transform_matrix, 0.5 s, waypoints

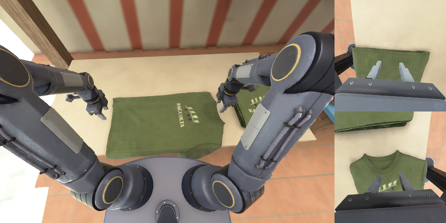R 435 -279 140, 0 0 -100, -100 -8 0, 50. L 388 326 139, 0 0 -100, 100 8 0, 50. Base. Camera 40 1 732, 52 0 -86, 1 -100 0
right matrix: 0.081 -0.997 0.004 0.435 -0.997 -0.081 -0.001 -0.279 0.001 -0.004 -1.000 0.140; gripper: 0.050
left matrix: -0.075 0.997 0.002 0.388 0.997 0.075 0.003 0.326 0.003 0.003 -1.000 0.139; gripper: 0.050
base: 0.000 0.000 0.000

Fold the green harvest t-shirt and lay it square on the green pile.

right matrix: 0.128 -0.992 0.002 0.352 -0.992 -0.128 0.000 -0.299 0.000 -0.002 -1.000 0.075
left matrix: -0.128 0.992 0.002 0.280 0.992 0.128 0.003 0.310 0.002 0.002 -1.000 0.076
